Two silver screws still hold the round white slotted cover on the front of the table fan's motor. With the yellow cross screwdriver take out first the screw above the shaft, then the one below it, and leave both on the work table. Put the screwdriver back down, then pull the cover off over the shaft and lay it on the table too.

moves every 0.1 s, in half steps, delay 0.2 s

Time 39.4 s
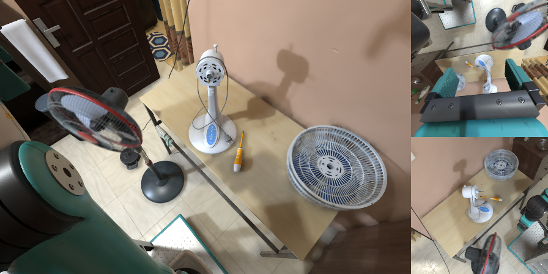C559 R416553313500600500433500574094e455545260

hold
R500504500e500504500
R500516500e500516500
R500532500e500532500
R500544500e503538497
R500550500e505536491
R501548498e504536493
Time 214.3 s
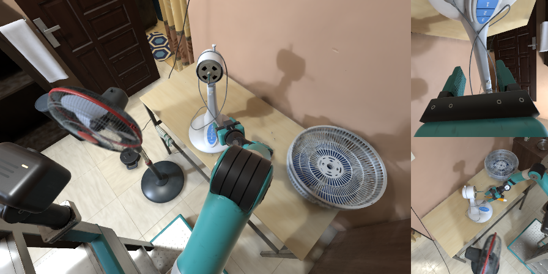C559 R509667365472547584405500469062e513585279

hold
hold
hold
hold
hold
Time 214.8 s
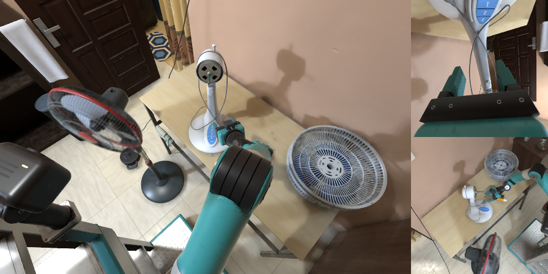C559 R509667365472547584405500469062e513585279

hold
hold
hold
hold
hold
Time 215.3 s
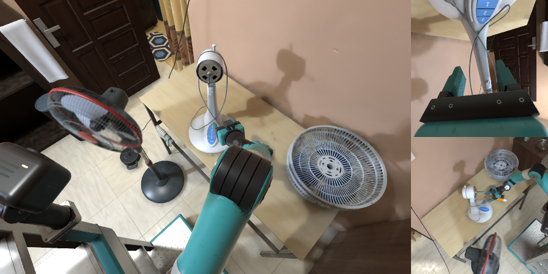C559 R509667365472547584405500469062e513585279

done
